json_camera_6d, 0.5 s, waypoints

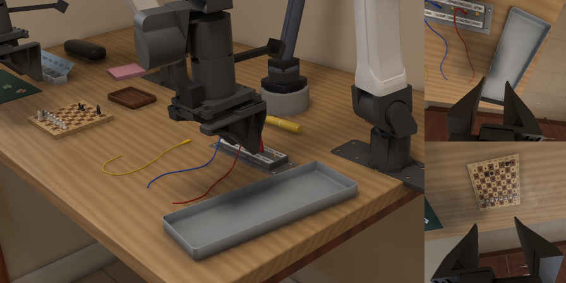R -356 -135 1205, 11 91 40, 64 24 -73, 75. L 47 1 886, 9 90 43, 62 29 -73, 43. Camera 481, -7 -90 -42
{"right": {"position": [-0.356, -0.135, 1.205], "rotation": [0.757, -0.337, 0.560, 0.644, 0.243, -0.725], "gripper": 0.075}, "left": {"position": [0.047, 0.001, 0.886], "rotation": [0.783, -0.329, 0.528, 0.616, 0.288, -0.733], "gripper": 0.043}}

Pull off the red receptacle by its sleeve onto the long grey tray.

{"right": {"position": [-0.356, -0.135, 1.205], "rotation": [0.757, -0.337, 0.560, 0.644, 0.243, -0.725], "gripper": 0.075}, "left": {"position": [0.078, -0.049, 1.012], "rotation": [0.785, -0.322, 0.529, 0.613, 0.289, -0.735], "gripper": 0.028}}
